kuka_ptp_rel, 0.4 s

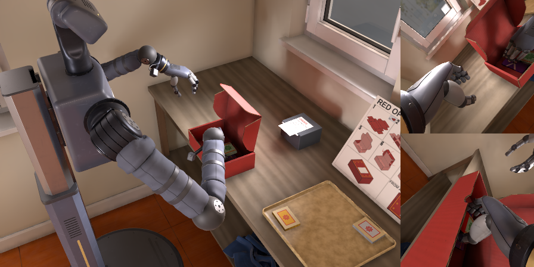R joints 34 32 -62 107 41 -48 -34, 482 -8 789, 47 3 -88, 3 100 5, 66, tips 14 5 124, 21 86 125, 4 86 125, -12 85 122, -27 95 107. L joints 9 50 -11 134 43 -73 20, 460 227 934, 16 -6 -98, -91 37 -17, 44, tips 15 -17 125, 21 -76 126, 4 -76 125, -12 -77 122, -28 -79 109. Torso joints 686. Base. Camera -63 -1022 1808, 33 71 -63, 89 -45 -5

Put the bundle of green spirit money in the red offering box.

R: PTP_REL {A1 1.60, A2 0.39, A3 0.85, A4 2.77, A5 0.83, A6 -3.07, A7 1.51}
R: GRIP(70.8)
R: SET_thumb({thumb_x 1.6, thumb_y -0.2, thumb_z -0.1})
R: SET_index({index_x -0.2, index_y 1.6, index_z 0.0})
R: SET_little({little_x -0.1, little_y -4.0, little_z 1.2})
L: PTP_REL {A1 -0.12, A2 0.05, A3 0.08, A4 0.07, A5 0.00, A6 0.05, A7 0.02}
L: GRIP(44.4)
